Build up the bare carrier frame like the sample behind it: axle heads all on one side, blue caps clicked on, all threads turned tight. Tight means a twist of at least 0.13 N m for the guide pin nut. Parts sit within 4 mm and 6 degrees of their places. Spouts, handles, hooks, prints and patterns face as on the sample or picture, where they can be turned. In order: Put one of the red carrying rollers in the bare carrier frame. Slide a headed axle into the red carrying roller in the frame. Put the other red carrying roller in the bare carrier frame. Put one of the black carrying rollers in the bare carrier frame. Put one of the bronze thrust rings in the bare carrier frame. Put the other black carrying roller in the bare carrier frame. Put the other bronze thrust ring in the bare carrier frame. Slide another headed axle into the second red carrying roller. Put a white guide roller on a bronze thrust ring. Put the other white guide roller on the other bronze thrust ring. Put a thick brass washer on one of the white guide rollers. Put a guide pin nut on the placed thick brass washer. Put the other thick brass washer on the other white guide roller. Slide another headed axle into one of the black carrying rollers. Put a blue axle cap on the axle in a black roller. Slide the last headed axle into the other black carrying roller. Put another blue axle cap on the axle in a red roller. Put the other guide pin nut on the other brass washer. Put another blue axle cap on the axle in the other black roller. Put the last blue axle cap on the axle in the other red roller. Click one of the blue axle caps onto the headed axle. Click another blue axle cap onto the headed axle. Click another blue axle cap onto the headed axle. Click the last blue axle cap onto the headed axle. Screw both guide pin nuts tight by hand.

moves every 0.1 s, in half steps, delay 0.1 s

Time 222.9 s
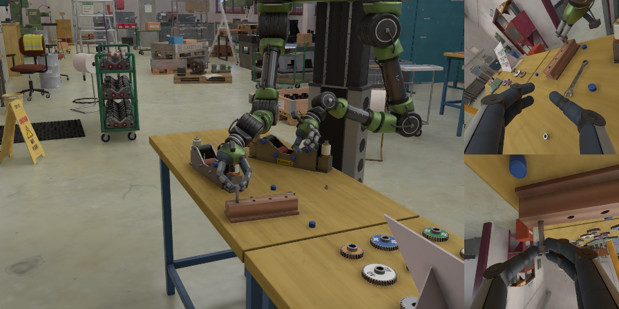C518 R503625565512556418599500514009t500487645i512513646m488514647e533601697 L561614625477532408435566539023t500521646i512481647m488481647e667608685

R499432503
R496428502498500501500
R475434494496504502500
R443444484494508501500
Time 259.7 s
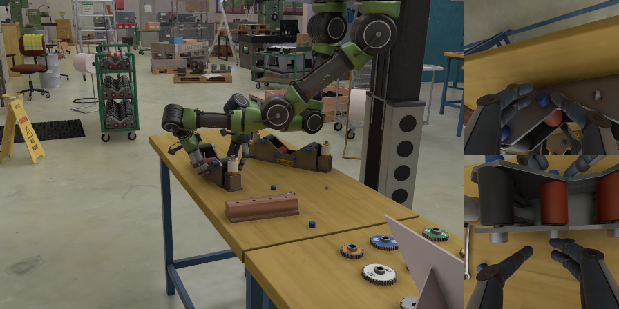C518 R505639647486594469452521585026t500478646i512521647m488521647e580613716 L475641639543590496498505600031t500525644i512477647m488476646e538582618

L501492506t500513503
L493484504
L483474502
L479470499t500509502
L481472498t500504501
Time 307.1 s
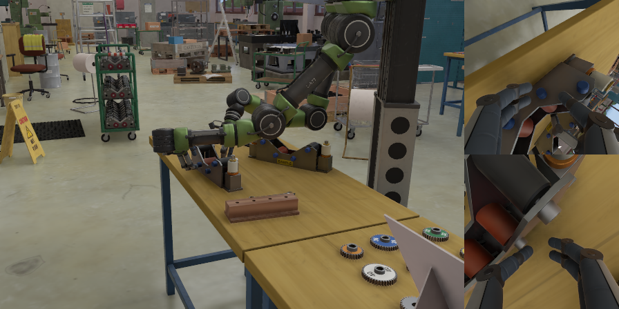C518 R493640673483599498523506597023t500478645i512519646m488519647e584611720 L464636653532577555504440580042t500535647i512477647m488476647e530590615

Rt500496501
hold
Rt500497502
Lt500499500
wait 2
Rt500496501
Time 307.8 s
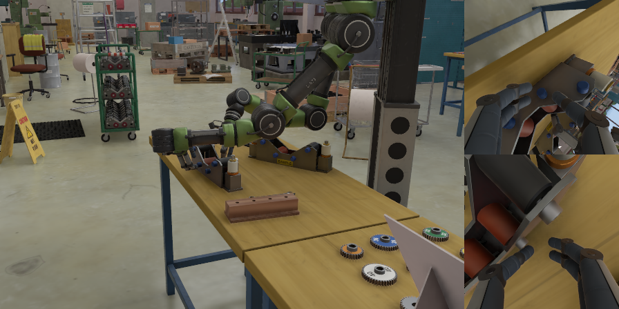C518 R493640673483599498523506597022t500479646i512519646m488519647e584611720 L464636652532577555504440580032t500525646i512477647m488476647e530590615

Rt500496500
R504496503 L500496500499502503500t500508500i500492500m500492500
R514492511 L498494501500502509500t500517500i500483500m500484500
R521476530499506507500 L494492501498506519500t500524500i500476500m500476500
R526456557496514515500t500499500 L490488503499508530500t500527500i500473500m500473500
R523436582494520523500t500503500 L488484503497510539500t500527500i500473500m500473500
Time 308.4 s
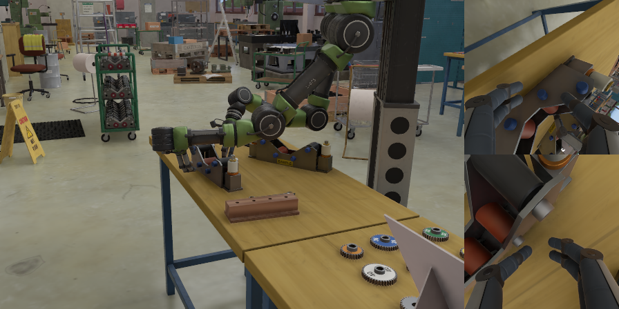C518 R495638675482598498524507597025t500476646i512519646m488519647e586611721 L462636652529579554509441580068t500543646i512459647m488459647e530590615

R515422599493524526500t500504499 L487482504498512546500
R509416609494524528500 L487484504497514548500t500510499
R503414610495524527500 L484486503497514548500i500496499m500496499
R500418605496524524500 L484488503497514548500
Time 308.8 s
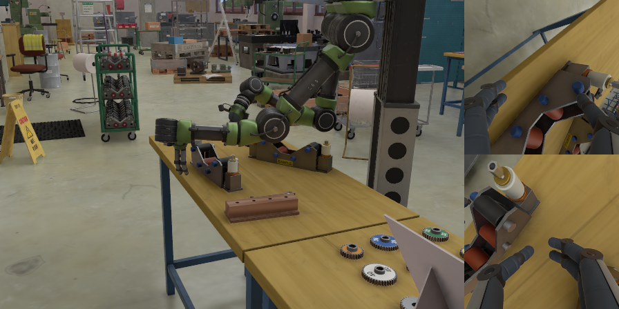C518 R497626691467594497534515593022t500479645i512519646m488519647e596613726 L459633653512585552529447580112t500565646i512437647m488437647e534593616

R498424592497522521500 L485488501497514548500
R501438575497518517500 L487490500497514548500
R502454555498512514500 L487490500497514548500
R503472534 L488490499495516549500
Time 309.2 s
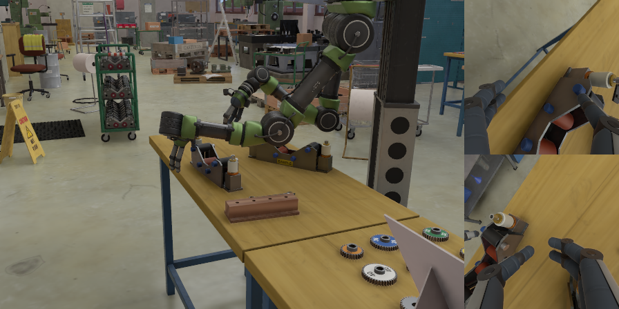C518 R496614705456590499543522588022t500480645i512519646m488519647e600614729 L456632653492586550548459578114t500566646i512435647m488435646e538596617

R502486517 L487490497495518549500
R501494506501502502500 L487490497495518549500
L487490497494518547500
L488490499493520546500
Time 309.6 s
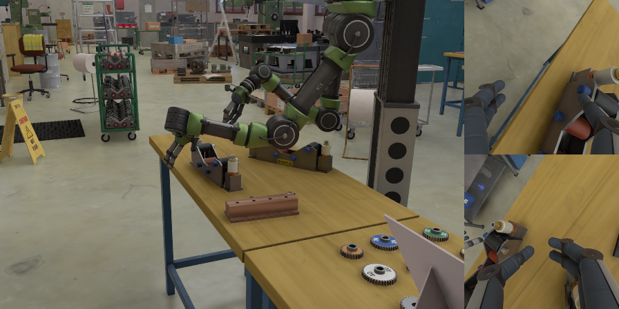C518 R496611709453589500544523587022t500480645i512519646m488519647e601614729 L453630652474583549564477573114t500566645i512435646m488435646e542599617

L490490498492520546500
L492488497492522546500
L492488497491522545500
L494488496490524543500
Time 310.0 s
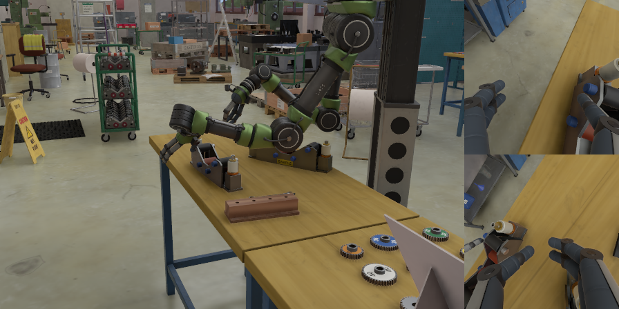C518 R496612708453588500544523587022t500480645i512519646m488519647e601614729 L451628652458576550576499565114t500566645i512435646m488435646e545601618

L495488498490524543500
L496486497487526542500
L499488498487526542500
L500488500486528540500
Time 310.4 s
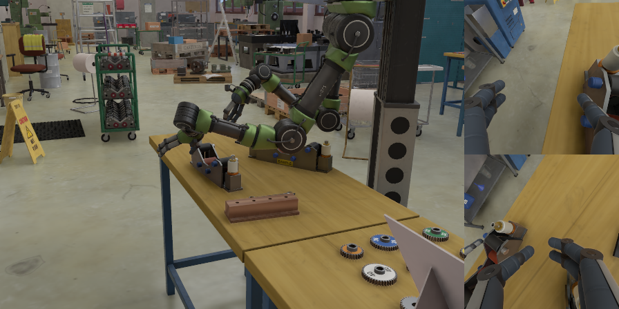C518 R496612708453589500544523587022t500480645i512519646m488519647e601614729 L449626651448568552582522553114t500566645i512435646m488435646e548603618

L501490502485528538500
L502488504484530539500
L504490505483530537500
L506490504482532536500
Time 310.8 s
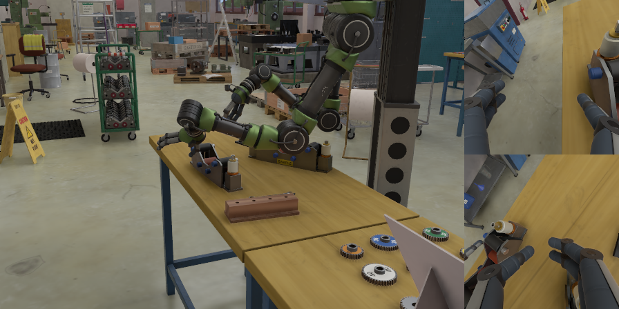C518 R496612708453588500544523587022t500480645i512519646m488519647e601614729 L449625651443561555582541539114t500566645i512435646m488435646e550604618

L507490505481532534500
L507490505481534534500
L506492508480534532500
L509494509479536530500
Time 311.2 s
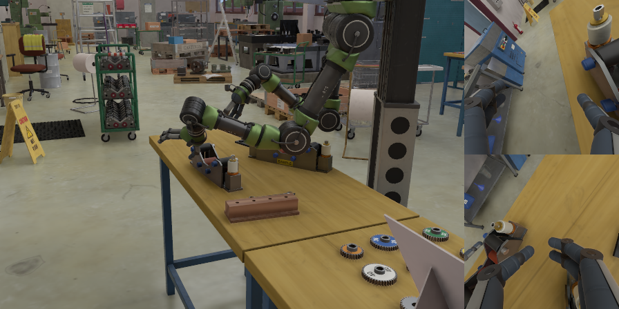C518 R496612708453588500544523587022t500480645i512519646m488519647e601614729 L450623652442555560576563516114t500566645i512435646m488435646e552605619

L510494511478536528500
L512496512478536528500
L515496513477536527500
L516498514477538525500
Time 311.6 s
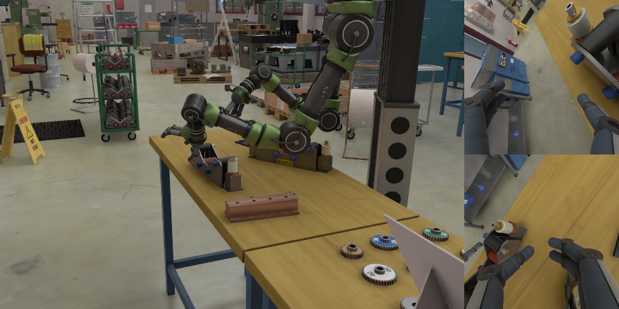C518 R496612708453588500544523587022t500480645i512519646m488519647e601614729 L451623654446553565566575493114t500566645i512435646m488435646e552605620

L517496516477538525500
L516498514481532520500
L512498510488520512500
hold
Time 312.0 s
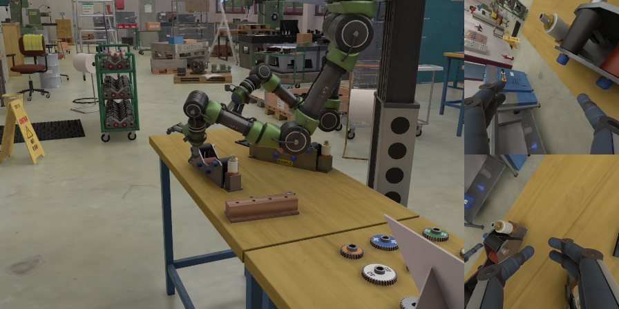C518 R496612708453588500544523587022t500480645i512519646m488519647e601614729 L454622657452555569552580472114t500566645i512435646m488435646e553605621

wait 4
L502498499
L501498497
hold
L502498499
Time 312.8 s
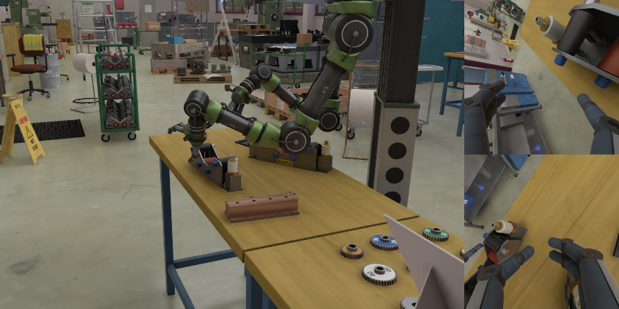C518 R496612708453588500544523587022t500480645i512519646m488519647e601614729 L454622657453555569551581469114t500566645i512435646m488435646e553605622

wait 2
L508498507492512506500
L514498511485524514500
L519498515478536520500
L520498519477540520500
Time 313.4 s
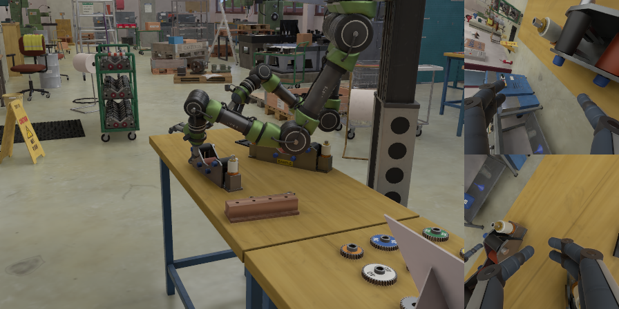C518 R496612708453588500544523587022t500480645i512519646m488519647e601614729 L455622657455556569547581464114t500566645i512435646m488435646e553605622

L520498519475540521500
L520498519475540521500
L522498518475540521500
L522496518476540519500
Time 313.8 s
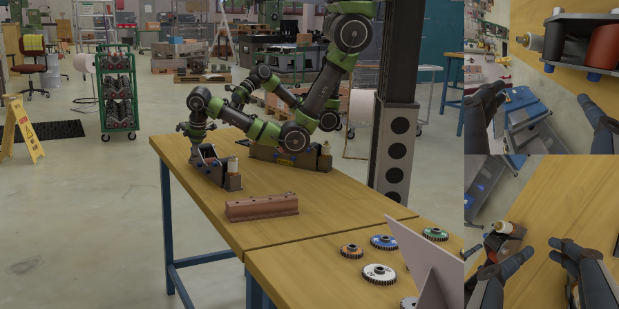C518 R496612708453588500544523587022t500480645i512519646m488519647e601614729 L458622660464561570527579445114t500566645i512435646m488435646e553606624

L521494516476540519500
L521492516475540517500
L523492515475542517500
L523492515475542517500
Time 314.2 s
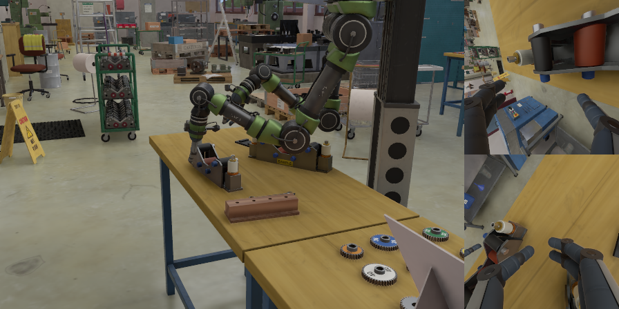C518 R496612708453588500544523587022t500480645i512519646m488519647e601614729 L461622663473568568505572431114t500566645i512435646m488435646e554606626

L523492515475542517500
L522492514475540517500
L522492514475540517500
L520490514474540515500
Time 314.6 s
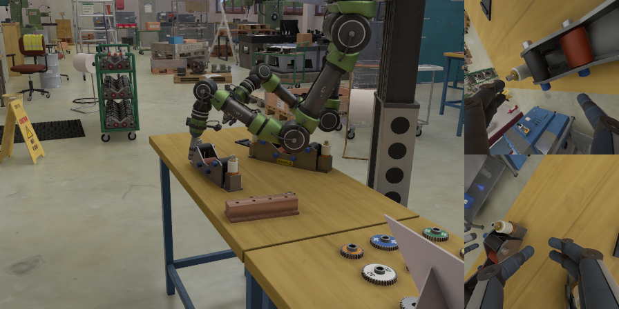C518 R496612708453588500544523587022t500480645i512519646m488519647e601614729 L465621665482576563481560423114t500566645i512435646m488435646e555606628

L521492516474540515500
L519492515474540515500
L519494515472540516500
L517496516471540514500
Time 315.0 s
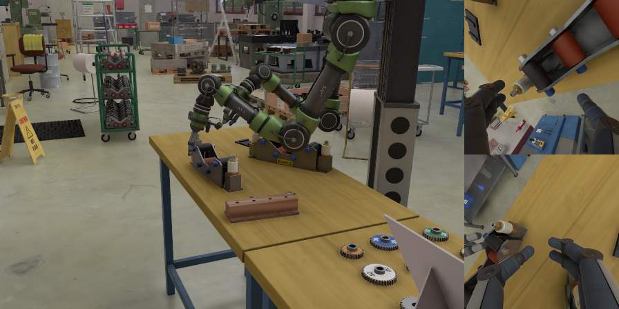C518 R496612708453588500544523587022t500480645i512519646m488519647e601614729 L468620667489583555458546422114t500566645i512435646m488435646e555606631

L517498516471540514500
L515498517471540514500
L512500516471540514500
L512500516471540514500
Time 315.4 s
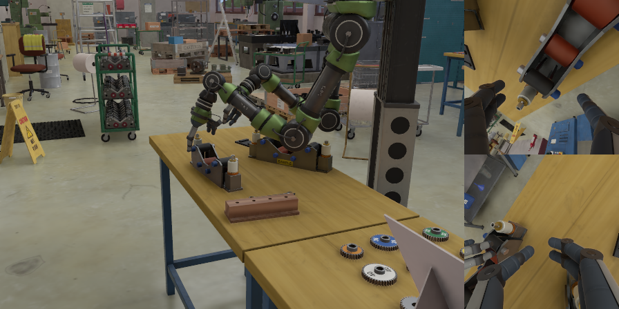C518 R496612708453588500544523587022t500480645i512519646m488519647e601614729 L471620669493590544440531426114t500566645i512435646m488435646e557606634

L510502515473540513500
L509504513473540513500
L507506514472540511500
L506508513472536511500
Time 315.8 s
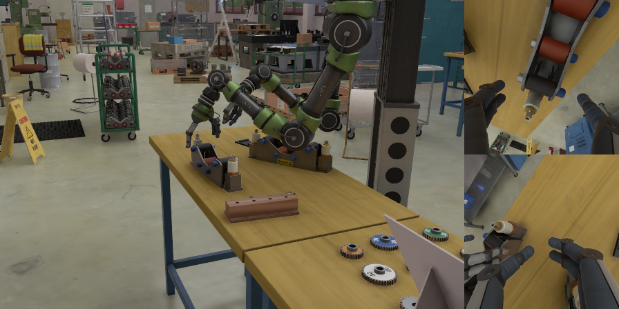C518 R496612709453588500544523587022t500480645i512519646m488519647e601614729 L472621672494596529421513440114t500566645i512435646m488435646e558606636

L503518512478528511500
L500530509486518507500
L499536507493510504500
L498536505
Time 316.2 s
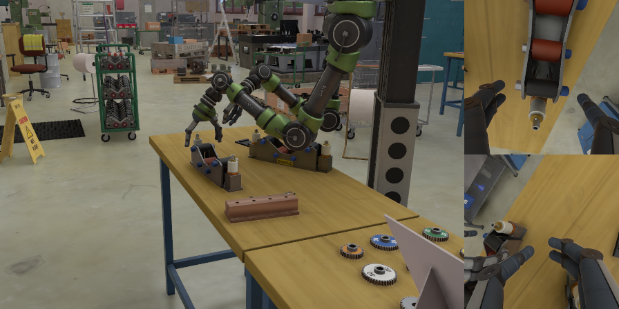C518 R496612709453588500544523587022t500480645i512519646m488519647e601614729 L473623674493598517411501454114t500566645i512435646m488435646e561607638

hold
L501512502
hold
hold
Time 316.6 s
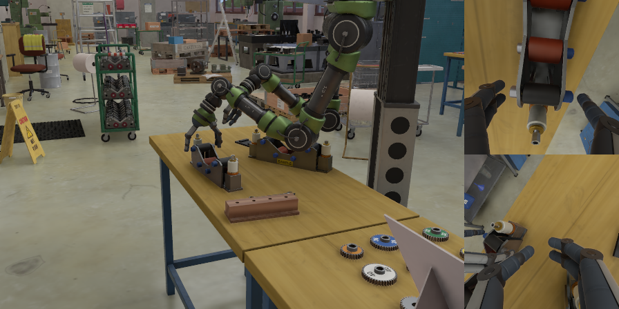C518 R496612709453588500544523587022t500480645i512519646m488519647e601614729 L472628674493599515410500456114t500566645i512435646m488435646e562608637

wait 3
L504502498501500502500t500495500i500505500m500505500
L504504498501502502500
Lt500495500i500505500m500505500
Lt500495500i500505500m500506500
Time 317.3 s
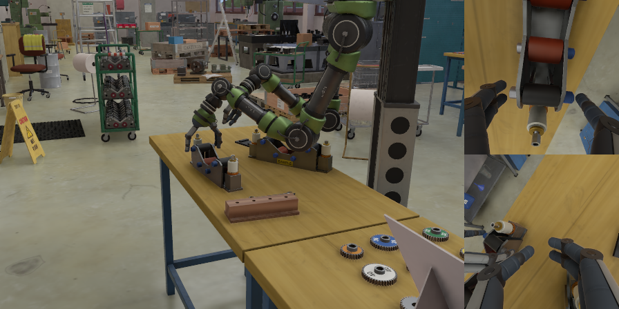C518 R496612709453588500544523587022t500480645i512519646m488519647e601614729 L472628674492599515410500456109t500563646i512438646m488438646e562608637

Lt500495500i500505500m500506500
Lt500495500i500506500m500506500
Lt500495500i500506500m500506500
Lt500499500i500506500m500506500
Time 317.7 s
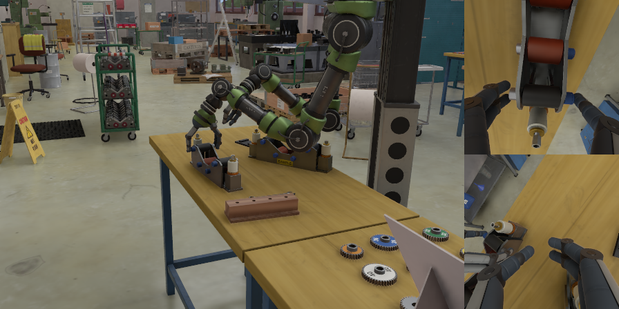C518 R496612709453588500544523587022t500480645i512519646m488519647e601614729 L472629674492598516410500456095t500557646i512444646m488445646e563608637

Lt500499500i500501500m500501500
Lt500489501i500508501m500508501
Lt500474499i500518500m500518500
Lt500460495i500529498m500529498
Lt500458493i500532497m500532497
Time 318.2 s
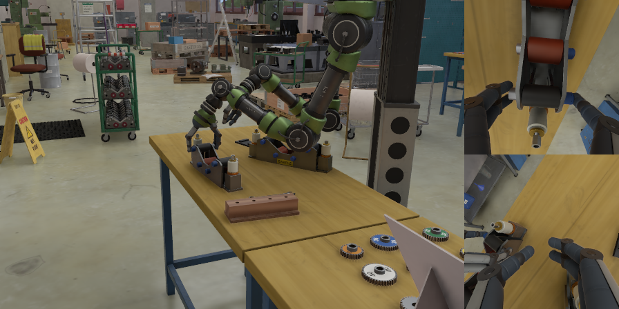C518 R496612709453588500544523587022t500480645i512519646m488519647e601614729 L472629674492598516410500456089t500553645i512447646m488448646e563608637

Lt500458492i500535496m500535496
Li500535496
hold
Lt500471497i500525499m500525499
Lt500491500i500507500m500507500
Lt500501500i500499500m500499500
Lt500502500i500498500m500498500
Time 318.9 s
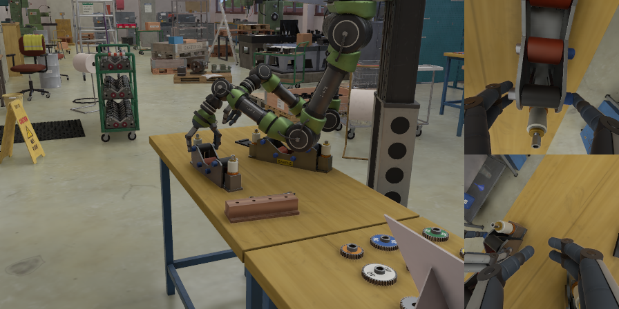C518 R496612708453588500544523587022t500480645i512519646m488519647e601614729 L472629674492598516410500456088t500553645i512447646m488448646e563608637

Lt500502500i500497500m500497500
Lt500504500i500496500m500496500
Lt500513500i500488500m500487500
L502498499i500491500m500490500
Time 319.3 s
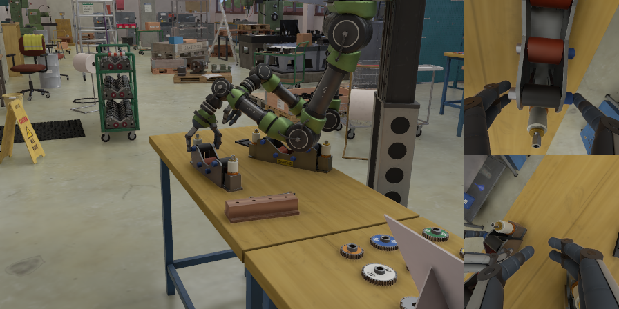C518 R496612709453588500544523587022t500480645i512519646m488519647e601614729 L472629674492598516410500456094t500556645i512444646m488445646e563608637

Lt500507500
Lm500499500
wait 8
L506504490
L511514481
L520528463
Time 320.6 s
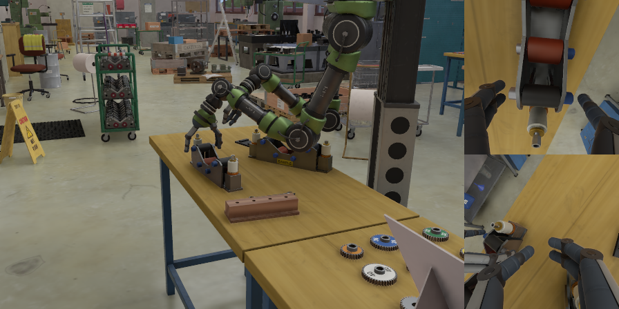C518 R496612709453588500544523587022t500480645i512519646m488519647e601614729 L472629674492598516410500456114t500567645i512436646m488435647e563608637

L525538452
L530544443500498500500
L529542446
L523534455
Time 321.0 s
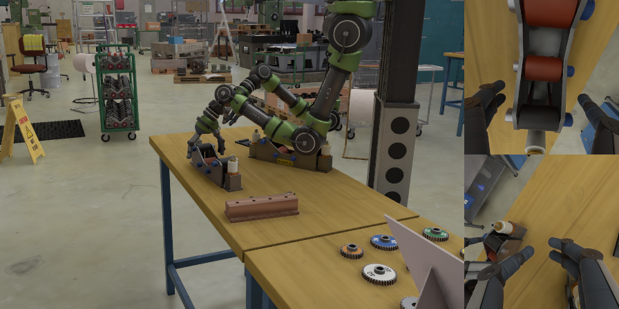C518 R496612709453588500544523587022t500480645i512519646m488519647e601614729 L476634668492598516410500456114t500567645i512436646m488435647e569611632

L516524470
L509514482
hold
hold
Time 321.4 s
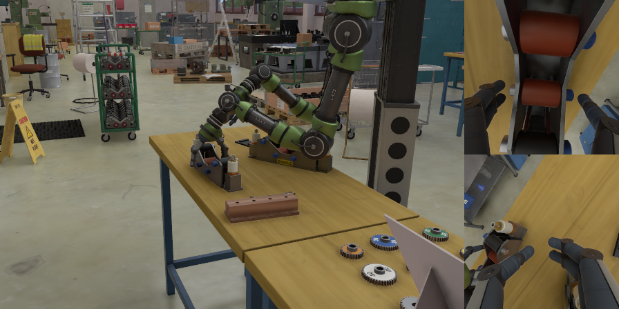C518 R496612708453588500544523587022t500480645i512519646m488519647e601614729 L478639661492598516410500456114t500566645i512436646m488435647e574612629

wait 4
L504500500t500494500i500505500m500505500
L504500500500502500500
Lt500494500i500505500m500505500
Lt500494500i500506500m500505500
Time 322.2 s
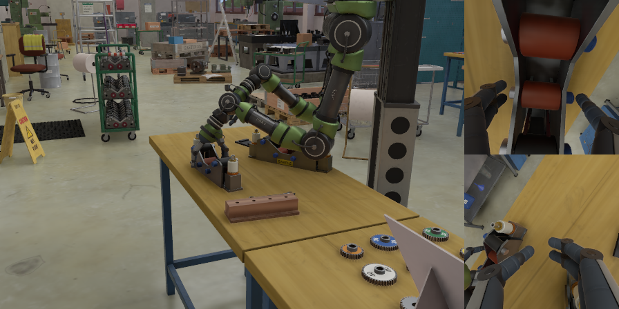C518 R496612708453588500544523587022t500480645i512519646m488519647e601614729 L479640661492598516410500456106t500562645i512439646m488439647e574612629

Lt500494500i500506500m500505500
Lt500494500i500506500m500505500
L502500499t500499500i500506500m500505500
Li500506500m500505500
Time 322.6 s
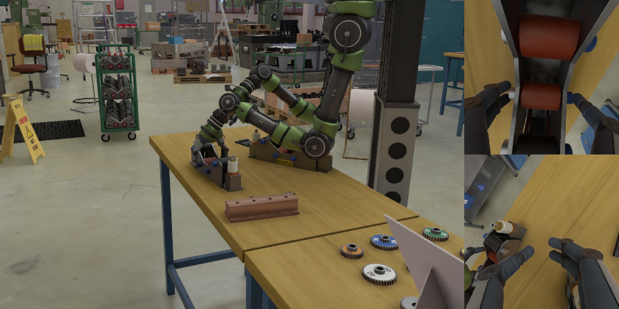C518 R496612708453588500544523587022t500480645i512519646m488519647e601614729 L479640661493598516410500456094t500556645i512445646m488444646e574612629

Li500501500m500505500
L502498499m500501500
Lt500488501i500508501m500506501
Lt500473499i500519500m500517500
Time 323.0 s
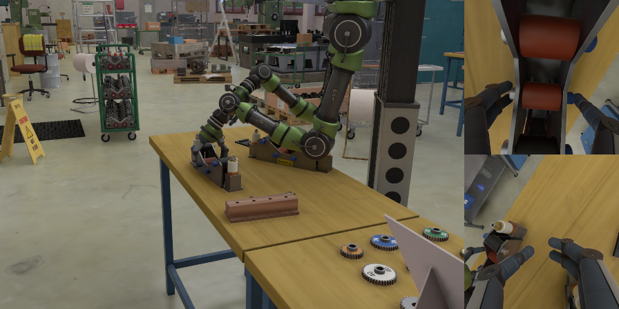C518 R496612709453588500544523587022t500480645i512519646m488519647e601614729 L479640661492598516410500456093t500557645i512447646m488447646e574612629

Lt500460495i500530498m500529498
Lt500458493i500534496m500533497
Lt500458492i500536495m500535496
hold
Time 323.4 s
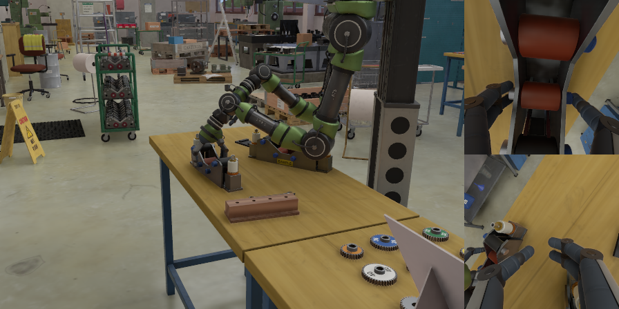C518 R496612708453589500544523587022t500480645i512519646m488519647e601614729 L479640661493598516410500456087t500552645i512448646m488448647e574612629

Lt500468496i500527498m500526498
Lt500489500i500509500m500509500
Lt500501500i500499500m500499500
Lt500502500i500498500m500498500
Lt500503500i500497500m500497500
Lt500503500i500496500m500496500
Lt500512500i500488500m500488500
Lt500511501i500490500m500491500
Lt500507501
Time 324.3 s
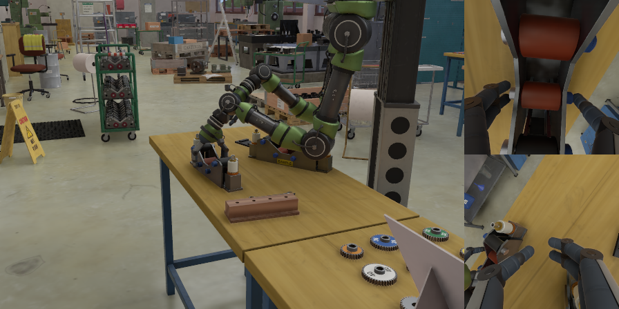C518 R496612708453588500544523587022t500480645i512519646m488519647e601614729 L479640661493598516410500456100t500559645i512442646m488442647e574612629

hold
Lm500499500
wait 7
L505498496495500498500
L507498492489500496500
L510498484479500490500
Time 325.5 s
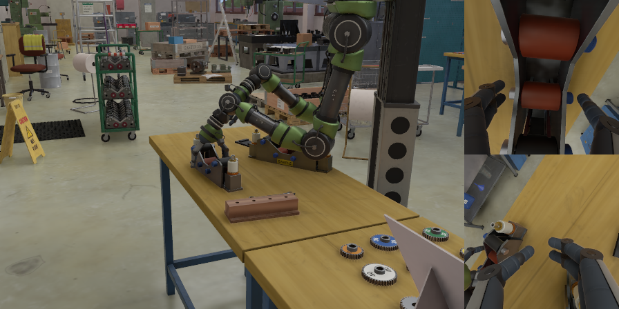C518 R496612708453588500544523587022t500480645i512519646m488519647e601614729 L479640661493599515410500456114t500566646i512435646m488435647e574612629

L513498476471500485500
L516498470464500482500
L516498465459500480500
L520500463456500479500
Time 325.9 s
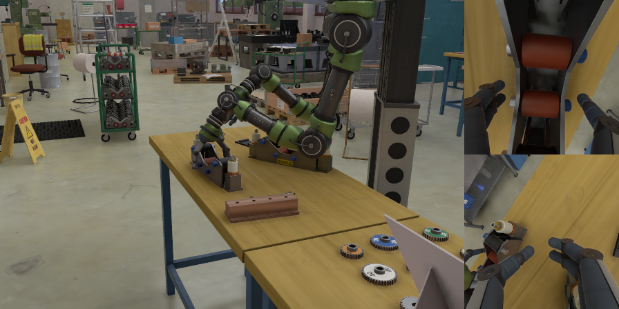C518 R496612708453588500544523587022t500480645i512519646m488519647e601614729 L481640657499600501410500456114t500566646i512435646m488435647e571611631

L520500463456500479500
L520500463456498479500
L519498466458498478500
L515498468462500481500
